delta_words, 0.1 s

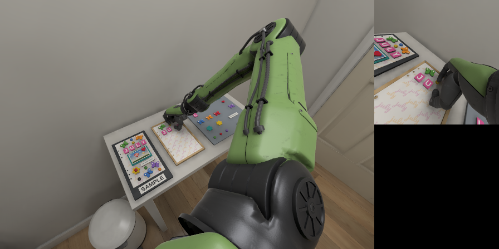R -69 565 492, -12 99 -9, -77 -3 64, 12, tips 17 28 107, 18 66 108, 6 43 74, -10 40 66. Base. Head -51 48. Camera 572, 0 75 67, 100 0 0

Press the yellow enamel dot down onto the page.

R right 1 down 3 away 1 tipnear 1 tipright 1 open 1t500500500i500500500m500500500r500500499 B500500500 E501500
